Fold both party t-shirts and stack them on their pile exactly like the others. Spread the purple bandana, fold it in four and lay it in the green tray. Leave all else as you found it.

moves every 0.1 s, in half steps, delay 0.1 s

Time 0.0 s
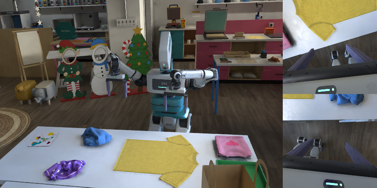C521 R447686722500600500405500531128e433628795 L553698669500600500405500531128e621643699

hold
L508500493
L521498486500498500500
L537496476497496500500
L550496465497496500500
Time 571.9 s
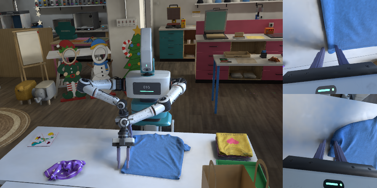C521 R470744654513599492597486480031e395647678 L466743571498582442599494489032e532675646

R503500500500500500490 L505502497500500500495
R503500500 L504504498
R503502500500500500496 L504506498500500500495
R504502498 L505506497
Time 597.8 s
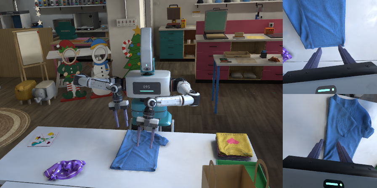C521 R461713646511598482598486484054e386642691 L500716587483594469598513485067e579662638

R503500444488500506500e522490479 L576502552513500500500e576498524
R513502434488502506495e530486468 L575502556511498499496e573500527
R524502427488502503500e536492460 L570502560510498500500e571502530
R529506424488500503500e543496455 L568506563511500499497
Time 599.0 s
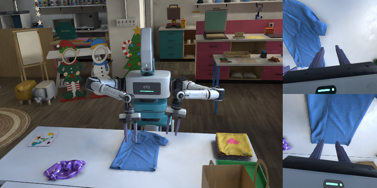C521 R479717598501591459599492485046e415641665 L542718625482598489598517490046e623664661

R562514437487502507500 L519508540508500499500
R567520443487500507500 L510512536506500499500
R568526446488500509500 L504518531
R567528451491502508500 L501522528503500500500
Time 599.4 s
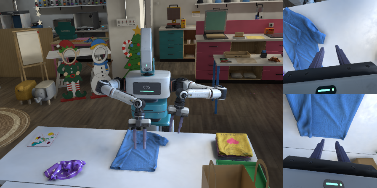C521 R493720584497587451599495485044e433646658 L547719634482598494598518491046e628665666

R565528459489502507500 L497522523
R557526466491500505497 L492520517502500501497
R545520475493500505497 L489516511502500501497
R534514483495500503497 L491512508
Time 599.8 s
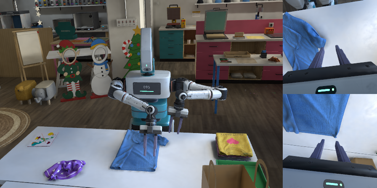C521 R506726574491584446599500484044e454654655 L546724639482598495598518491046e629667668

R518508494 L495506503
R504502498
hold
hold
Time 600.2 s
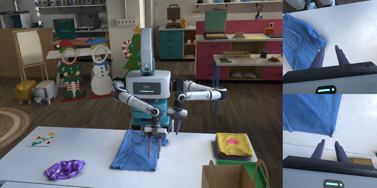C521 R511728572490582444599501484041e460657656 L545726640482598496598518492043e628667667

hold
hold
R503504500 L492504501500500497500
R503508500499502502500e512502501 L482512504
R504514501500502503500e522504502 L473520505499502494500
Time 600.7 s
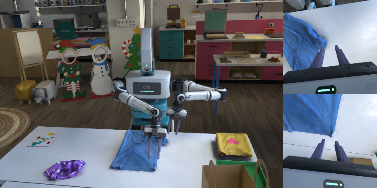C521 R511729572490582444599501484041e460657656 L544726640483598496598517491043e627667666

R507518501500502503500 L469526507499504492500e467504461
R507530501500502503500 L471538505497504490500e464504462
R503536500500502503500 L476546504497502490500
R503538500e508540499 L486548505
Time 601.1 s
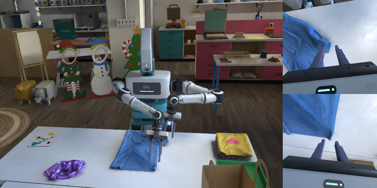C521 R512734572487582444598504482041e464660656 L538734641489599495599511489043e620669658

R502538501e501544498 L493546502e494512495
R500532500e500532500 L497536500500502500500e500516500
R498522499e500520500 L500524500
R500512500e501516498 L500514500
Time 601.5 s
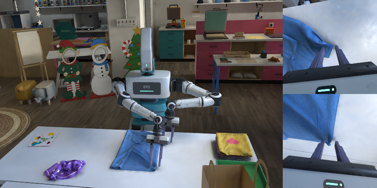C521 R512742572486582444598504482041e466668656 L536743642491599495599509488043e617672656

Re501504498 L500504500
hold
hold
hold
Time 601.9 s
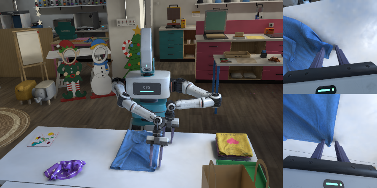C521 R512742572486582444598504482041e465669656 L536744642490599495599509488043e617674656

hold
R500502500
L500502500
L500504500
hold
L500502500
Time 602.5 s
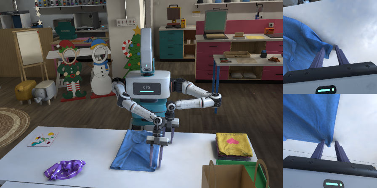C521 R512743572486582444598504482041e465669656 L536744642490599495599509488043e617674656

R498502499 L500502500
L500502500
L500502500
R500502500500500500496 L500504500500500500494
R498502499 L497504500
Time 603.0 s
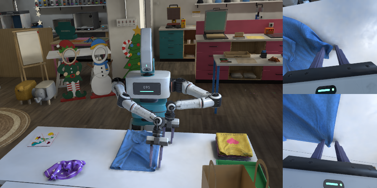C521 R512743572486582444598504482041e465669656 L536744642491599495599509488043e617674656

R496500499500500500492 L494504501500500500490
R494500501
R494500501500500500495 L494502501500500500493
L494502501
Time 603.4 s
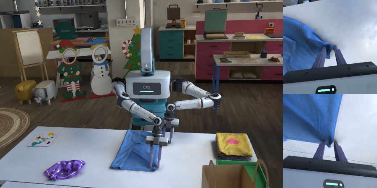C521 R511743572486582444598504482028e464669656 L535744642491599495599509488027e616674655

R496502499500500500493 L494502501500500500496
R496502499 L494504501
R496502499500500500496 L494504501500498500494
R496502499
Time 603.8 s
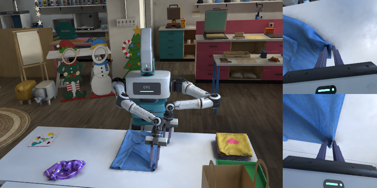C521 R510743572486582444598504482017e463669656 L534744642491599494599509488017e615674654

R496502499500500500495 L497506500500500500496
R493504499 L494504501
R493504499500500500494 L494504501500500500494
R493504499502500501494 L493504502500500500494
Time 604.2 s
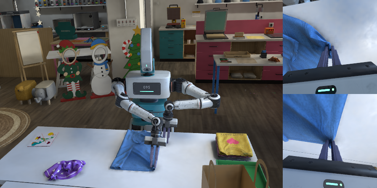C521 R509743572486582444598504482004e462669656 L533744642490599494599509489006e614674654

R494504501 L494504501
R496506499
hold
hold
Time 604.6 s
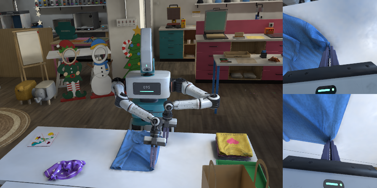C521 R508743572486582444598505482004e461669655 L532744642490599494599509489005e614674653

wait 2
R499500502500500497500 L499494502501500498500
R499494502499498494500 L499484502501502496500
R498488499501494493500 L496474502501502493500
R496482499499492492500 L493464502502500491500
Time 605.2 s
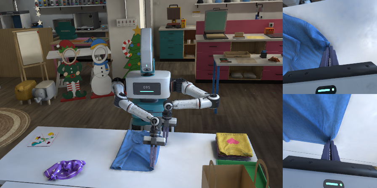C521 R508743572488582444598502483004e459668655 L532743643492600494599507488004e612674652

R494480501499492489500 L489456504500502490500
R492478501498492486500 L485456506500502490500
R492480501500490484500 L481458505502502491500
R489484501501488483500 L475460506502502491500
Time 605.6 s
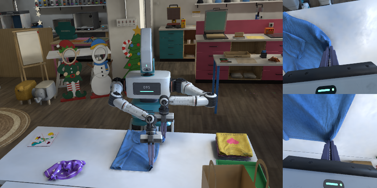C521 R507738572498582443599494489004e449665654 L530734644499600495599501487004e606669647

R486486502502488481500 L469464507501502493500
R483486502502488481500 L465466506501500493500
R480490502501488483500 L461472508501500493500
R480492502502490484500 L458478508501502493500
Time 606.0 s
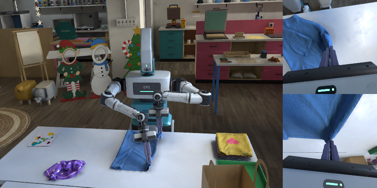C521 R504735573515581444598481498004e435664655 L523725645505600496599495486004e595664642

R478492503504490482500 L458482508499502494500
R478492503504490482500 L455484508499500494500e441478487
R476494504502490484500e450506515 L454488507499500494500e437480489
R476496504502490484500 L452492506499500494500e437472493
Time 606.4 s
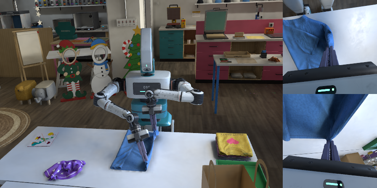C521 R499733573529579447595468505004e423667658 L514721647510599495598490485004e581660639

R478498503502490484500 L452496506499500494500e438464498
R479502504501492486500 L454500507498498493500e437478499
R478504503501494488500 L454506507498498493500e436492501
R478504503503494490500 L454512507499500494500
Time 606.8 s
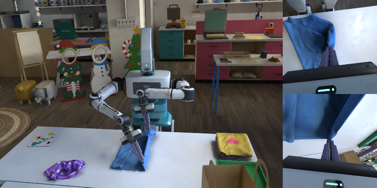C521 R494732574542576450590457511004e414669662 L503720648515599494598484486004e567654638

R479506504501494488500 L455516505499500494500
R480506502500494490500 L457520507498500493500
R480510502502494491500 L458522505498500493500
R480510502501494488500 L461524505499500492500
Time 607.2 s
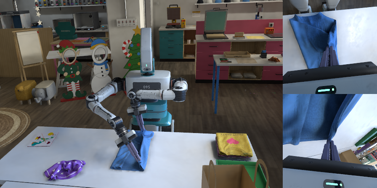C521 R489734575550572453585450514004e409674665 L493723650521598494597478486004e553655639

R480512502501496488500 L464530504499500492500
R483514502502496491500 L465534506499500494500
R486514502502496494500 L472534503498500496500
R489512501502498494500 L478532503498500496500
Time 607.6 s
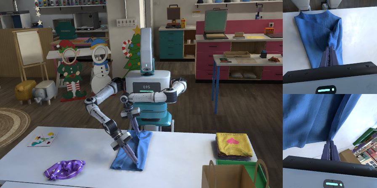C521 R485736575558569456581443517004e406680668 L485730651527596493595472487004e540659642

R492510501502498494500 L483526502
R494508501501498496500 L490518503500502497500
L496510502
hold
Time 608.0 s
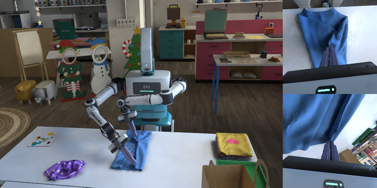C521 R483739576561567458578440518003e405683669 L481735652530595493594469487004e535662644

hold
hold
hold
R500500500500500500517 L498498499500498500516
hold
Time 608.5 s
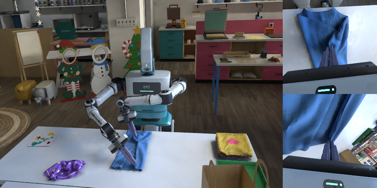C521 R483739576561567458578440518003e405683669 L481736652530595492594469486004e534662644

L500500500500500500500
hold
hold
hold
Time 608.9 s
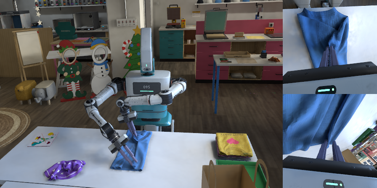C521 R483739576561567458578440518020e405683669 L481736652530595492594469487004e534662644

hold
hold
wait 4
R494498501 L494500501500500500503
R488494503 L488498503
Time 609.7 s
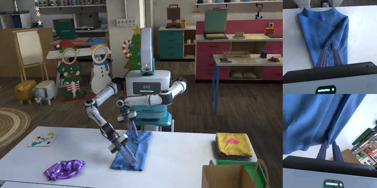C521 R483739576561567458578440518021e405683669 L481736652530595492594469487020e534662644

R475490506500500500503 L482496504500500500505
R467484510502502501500 L480492502500500503500
R463474512503504505505e473470512 L486486502501500506504e500486500
R463466512503506510500 L497480500501500508500
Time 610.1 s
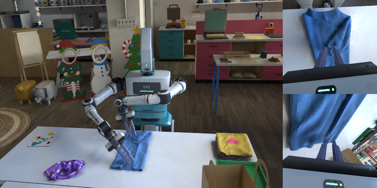C521 R477736578560568458579440516020e402682671 L477734652529595493595470487029e531662646

R466460514506508512507 L507474501501500511503
R469458517506508512500 L512470501502502514500
R473456515507510513500 L515466504502502514505
R479462514508512516500 L518464506502500514500
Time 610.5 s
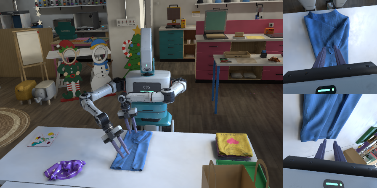C521 R470727581551574457584447509028e396673674 L479728653520598493597479486037e538659643

R485466513508514516500 L523466510503500512505
R486472515508518516500e507450495 L526468515503500512500
R489476514508518516503 L530470523503500512504e554486489
R492480514509518515500 L533472529503500512500
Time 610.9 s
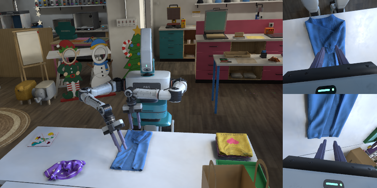C521 R466720584536582456590458496028e396662674 L484721656509599495598490485046e549656640

R496484512507516513500 L532474530503500510503
R499490512506512512500 L529480531502500507500
R497494510505510509500 L524484524502500507500
R498496509503508505500 L519488518501500506500
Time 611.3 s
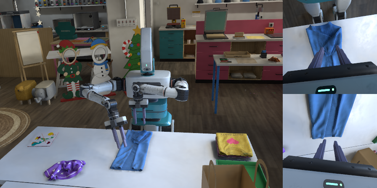C521 R465716586523587457593467483031e399655672 L491716662502600496599498485049e559654638

R500498503502504504500 L511492511
L505498507
hold
R500500500
